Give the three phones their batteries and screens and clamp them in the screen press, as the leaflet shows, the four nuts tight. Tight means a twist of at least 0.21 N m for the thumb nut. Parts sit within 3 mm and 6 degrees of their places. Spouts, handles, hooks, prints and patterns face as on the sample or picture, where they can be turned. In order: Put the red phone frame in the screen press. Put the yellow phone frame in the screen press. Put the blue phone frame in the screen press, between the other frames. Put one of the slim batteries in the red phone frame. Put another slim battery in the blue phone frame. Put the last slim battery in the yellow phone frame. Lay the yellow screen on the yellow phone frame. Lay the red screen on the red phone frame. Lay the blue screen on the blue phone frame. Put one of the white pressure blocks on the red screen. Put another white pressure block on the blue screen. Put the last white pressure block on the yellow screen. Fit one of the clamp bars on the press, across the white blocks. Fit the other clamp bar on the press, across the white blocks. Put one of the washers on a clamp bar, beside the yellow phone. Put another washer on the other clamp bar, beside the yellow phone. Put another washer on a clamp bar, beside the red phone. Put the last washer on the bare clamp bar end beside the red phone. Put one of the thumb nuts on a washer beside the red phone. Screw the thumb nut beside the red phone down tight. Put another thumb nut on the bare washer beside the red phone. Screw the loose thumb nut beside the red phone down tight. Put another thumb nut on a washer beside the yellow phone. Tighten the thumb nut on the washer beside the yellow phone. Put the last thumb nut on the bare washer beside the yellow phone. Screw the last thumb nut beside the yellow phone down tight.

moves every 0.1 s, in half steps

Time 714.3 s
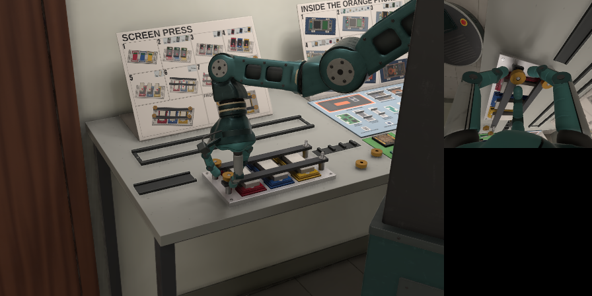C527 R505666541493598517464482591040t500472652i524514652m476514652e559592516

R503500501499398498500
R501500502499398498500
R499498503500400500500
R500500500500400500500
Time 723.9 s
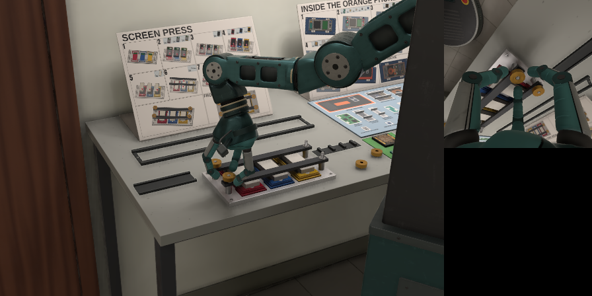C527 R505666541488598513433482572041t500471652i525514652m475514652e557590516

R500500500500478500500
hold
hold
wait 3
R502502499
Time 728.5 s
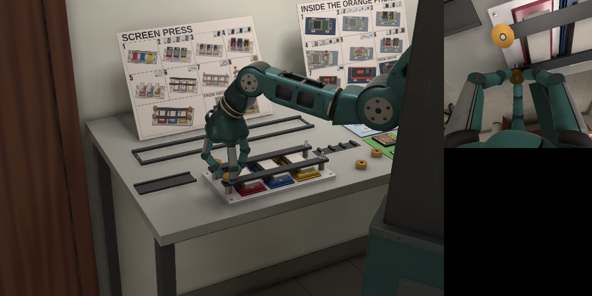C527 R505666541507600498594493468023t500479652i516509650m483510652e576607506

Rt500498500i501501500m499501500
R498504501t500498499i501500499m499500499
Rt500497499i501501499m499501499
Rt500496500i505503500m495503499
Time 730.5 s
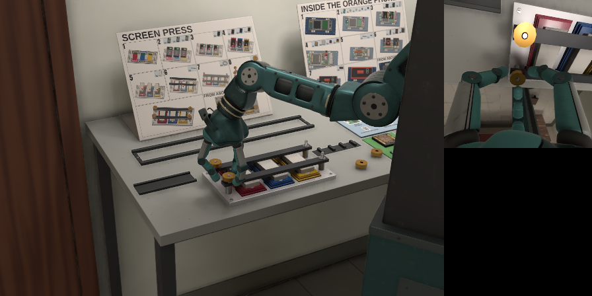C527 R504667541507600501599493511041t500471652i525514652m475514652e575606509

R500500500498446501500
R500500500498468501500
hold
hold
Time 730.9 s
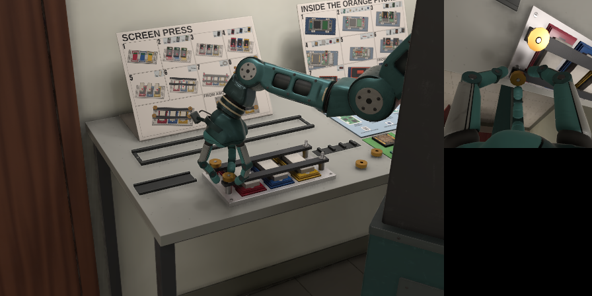C527 R504667541507600502595493531041t500471652i525514652m475514652e573605511

hold
Rt500505500i496498500m504498500
Rt500511500i491495500m509495500
Rt500511500i490494500m509495500
Rt500506498i491495497m509495497
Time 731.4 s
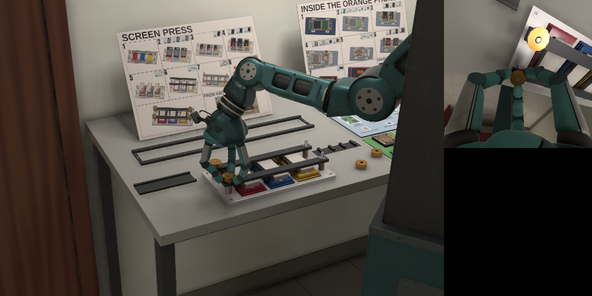C527 R504667541507600502595493530027t500479653i519511652m481511653e573605511

R502500499t500514492i482490489m519489489
Rt500518490i478487485m523487485
hold
hold
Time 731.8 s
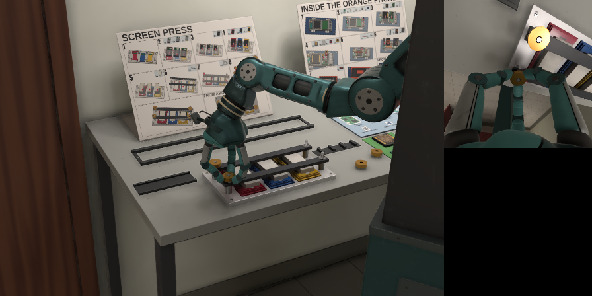C527 R504667541507600502595493530023t500481651i517510651m483510651e574605511

R501496502502510499500
R501498502502530499500
R501498502500548500500
R503496501500558500500t500519490i476486484m524486484
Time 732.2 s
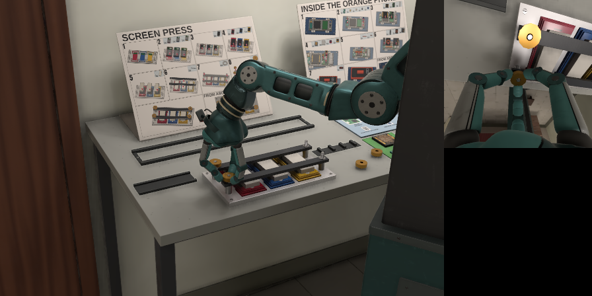C527 R504667541507600500599493507023t500481651i517510651m483510651e574606509

R503498501500556500500t500522488i473484481m527484481
R501498497501548502500t500524486i471483479m531482477
R501498496500540500500i473484479m532481476
R501498496500532500500i473484480
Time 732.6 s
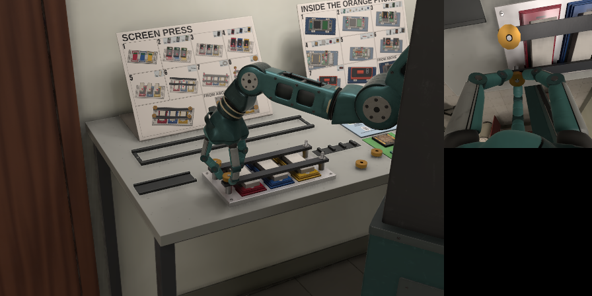C527 R505667542507600498597493476022t500481651i515509650m482510651e576607507

R499498496500522500500
R497498497500516500500m530482477
R497498499500510500500
Rm529482478
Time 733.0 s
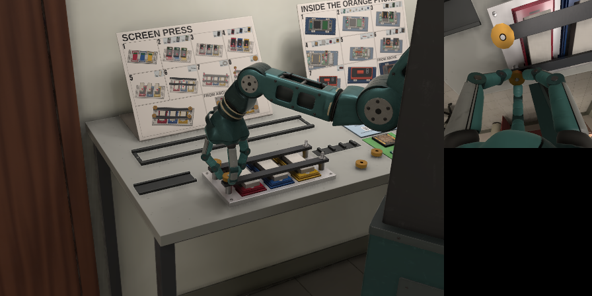C527 R505667541506600497594493468022t500479651i515509650m484509651e576608506

hold
Ri474484481m529482478
Ri474484481m529482478
Rt500514494i486491492m516490491
Rt500501500i499500500m501500500
Rt500499500i501500500m499500500
Rt500499500i501501500m499501500
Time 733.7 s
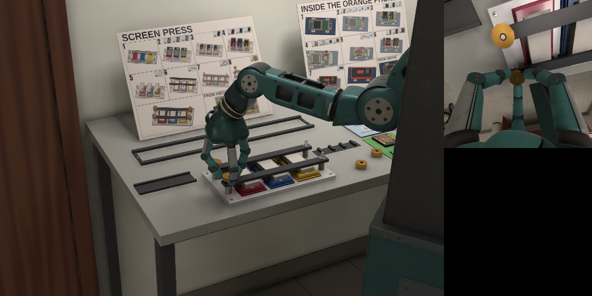C527 R505667541506600498594493468026t500477652i517510651m482511652e576608506

Rt500498499i501500499m499501499
R498500501t500497499i501501499m499501499
Rt500496499i502501499m497502499
Rt500498500
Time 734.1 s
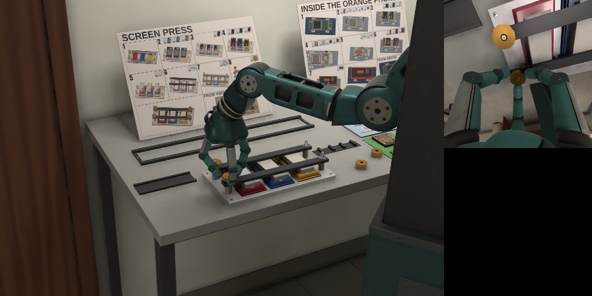C527 R504667541506600497594493467032t500474651i519511650m479512651e576607506

hold
Rt500500501i503501501m498501501
Rt500499501i504502501m498501501
Rt500498501i504502502m498501501
Rm498501501
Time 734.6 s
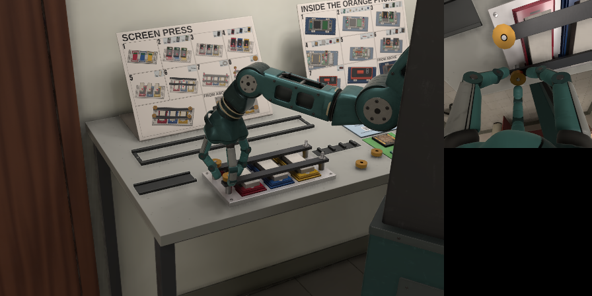C527 R504667541506600497594493467037t500473652i523513651m477513652e576607506

Ri502501501
hold
Rt500499500
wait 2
R502488499
R502474499501498502500
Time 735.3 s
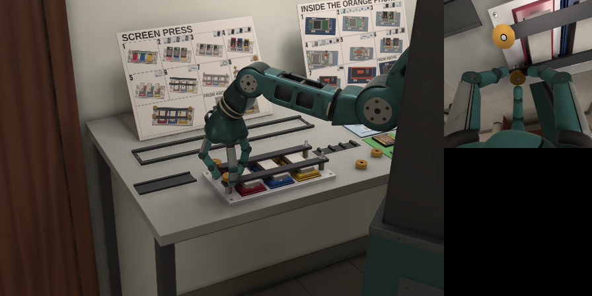C527 R504666541506600497594493467040t500471652i524514652m476514652e576607506

R500456500501492504500
R500444500502484506500
R502444499502480506500
R502454499502482506500
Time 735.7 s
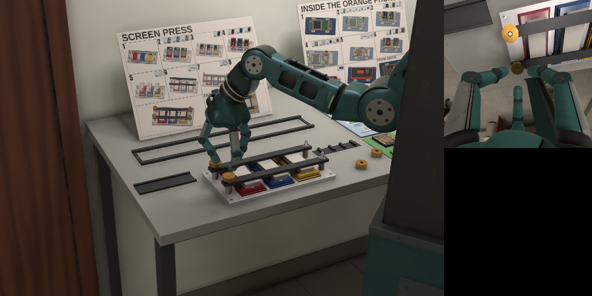C527 R504656541503600499597497476040t500471652i524514652m476514652e577608506

R500468500501488504500
R500482500499492504500
R501492502
R500498500500500500500
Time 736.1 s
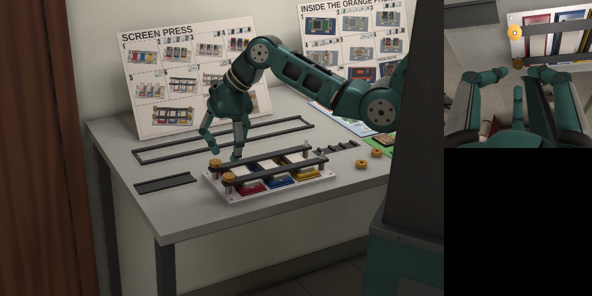C527 R504651541500600500598500483040t500471652i524514652m476514652e578608506

hold
hold
hold
B499500490
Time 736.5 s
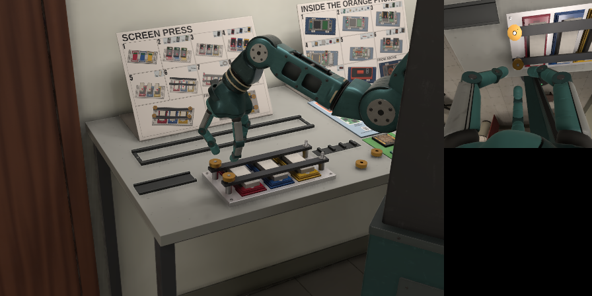C527 R504651541500600500598500482040t500471652i524514652m476514652e578608506

B498500474
R503500501 B497500455
B496500443
B495500437
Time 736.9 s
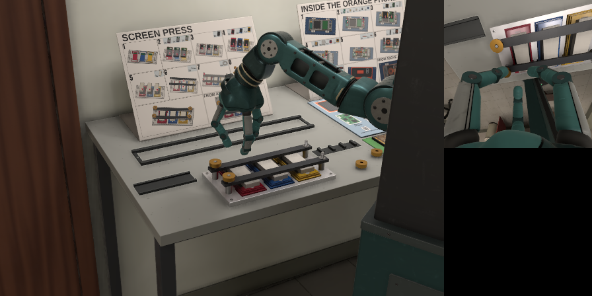C527 R513651551500600500596500471040t500471652i524514652m476514652e582608508

R503500501 B495500438
B496500445
B497500458
R497500499 B499500475
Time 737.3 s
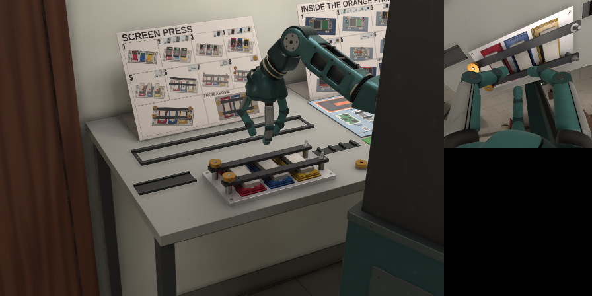C527 R527651563500600500590500456040t500471652i524514652m476514652e587608509

hold
R497498500
hold
hold
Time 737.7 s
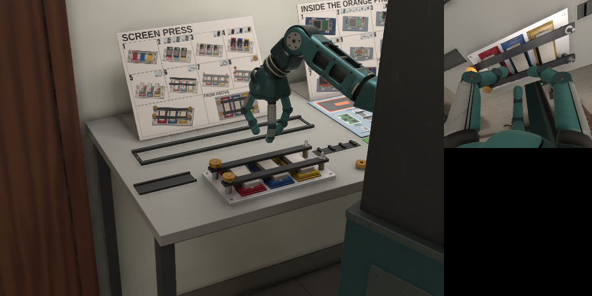C527 R528651564500600500589500455040t500471652i524514652m476514652e588608510

hold
R511502502500494500500t500499500i501501500m499501500 B500500500
R525506504500488500500
R544512510500480500500
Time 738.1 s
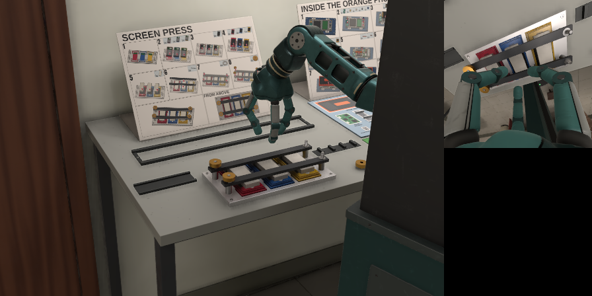C527 R529651565500600500590500457041t500471652i525514652m475514652e589609510

R561514512500472500500
R572516514500468500500
R578516515500464500500
R582518514500464500500
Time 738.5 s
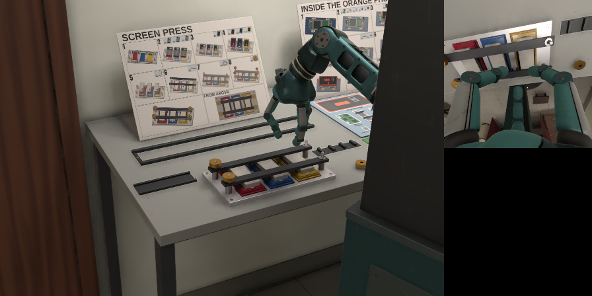C527 R544655568500600500598500480042t500470652i526515652m475515652e597611510

R582516517500464500500
R585518517499462498500
R587518518499462498500
R589522517499464498500
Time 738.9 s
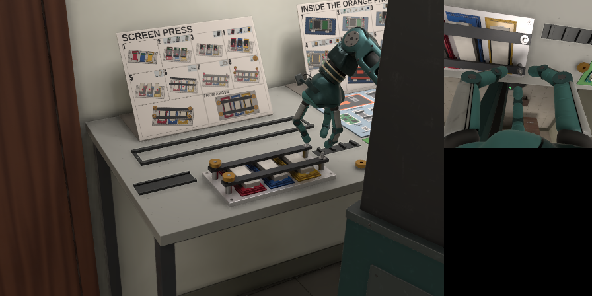C527 R562658571500600500600500507042t500470652i526515652m475515652e604612511

R590524518500464500500
R590528518500462500500
R589532519502464499500
R575542515500470497500
